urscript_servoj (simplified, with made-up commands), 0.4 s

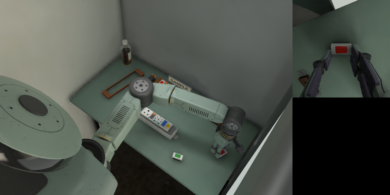R joints -18 92 90 94 88 90 32, 702 -259 39, 0 0 -100, -95 31 0, 41. Torso joints 605. Base. Camera 94 -374 1130, 45 40 -80, 65 -76 -1
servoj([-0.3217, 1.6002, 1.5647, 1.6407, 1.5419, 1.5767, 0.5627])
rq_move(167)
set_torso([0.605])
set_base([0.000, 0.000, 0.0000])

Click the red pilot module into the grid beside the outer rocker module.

servoj([-0.3406, 1.6569, 1.5067, 1.6485, 1.4815, 1.6280, 0.5646])
rq_move(190)
set_base([0.000, 0.000, 0.0001])
